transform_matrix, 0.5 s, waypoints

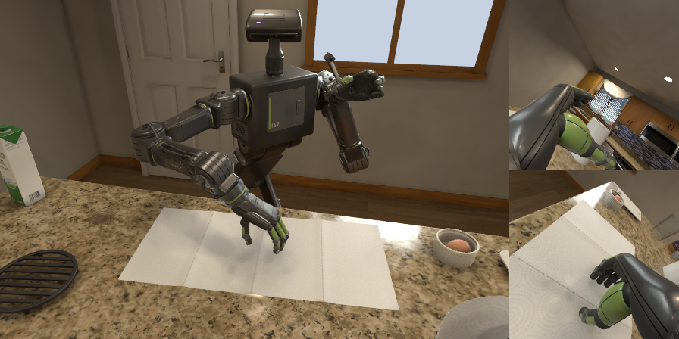R 517 -367 985, 2 -1 -100, 63 77 0, 51, tips 15 14 124, 21 80 125, 4 80 125, -12 81 122, -27 83 109. L 458 -68 1302, 51 -85 9, -76 -50 -42, 96, tips 15 12 123, 21 -106 124, 4 -106 125, -13 -107 122, -28 -104 102. Camera 1075 -725 1551, -75 45 -49, 52 85 -1
right matrix: -0.774 0.633 0.016 0.517 0.633 0.774 -0.011 -0.367 -0.020 0.001 -1.000 0.985; gripper: 0.051; thumb: 0.015 0.014 0.124; index: 0.021 0.080 0.125; middle: 0.004 0.080 0.125; ring: -0.012 0.081 0.122; little: -0.027 0.083 0.109
left matrix: -0.404 -0.758 0.512 0.458 -0.145 -0.500 -0.854 -0.068 0.903 -0.419 0.092 1.302; gripper: 0.096; thumb: 0.015 0.012 0.123; index: 0.021 -0.106 0.124; middle: 0.004 -0.106 0.125; ring: -0.013 -0.107 0.122; little: -0.028 -0.104 0.102

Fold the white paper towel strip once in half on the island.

right matrix: -0.774 0.633 0.013 0.516 0.633 0.774 -0.008 -0.366 -0.016 0.002 -1.000 0.966; ring: -0.012 0.080 0.122
left matrix: -0.406 -0.757 0.511 0.456 -0.144 -0.500 -0.854 -0.068 0.903 -0.420 0.094 1.303
